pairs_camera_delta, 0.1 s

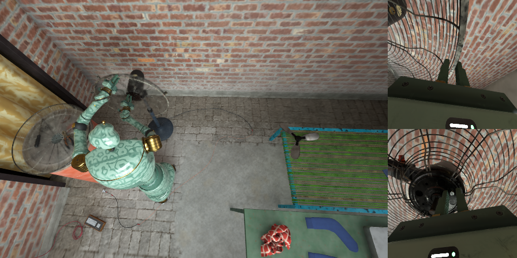R -602 -304 1586, 4 -93 37, -55 -33 -77, 18. L -590 -398 1307, 38 -85 35, -8 -41 -91, 16. Base. Camera 2359, -4 -40 -91

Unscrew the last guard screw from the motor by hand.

R: position x=+0 y=+0 z=+0 rotation rx=-0.6 ry=+21.4 rz=-8.9 grip=-18 | L: position x=+0 y=+0 z=-2 rotation rx=+1.1 ry=-0.5 rz=+0.2 grip=-16 | base forward=+0 left=+0 turn_left=+0.0
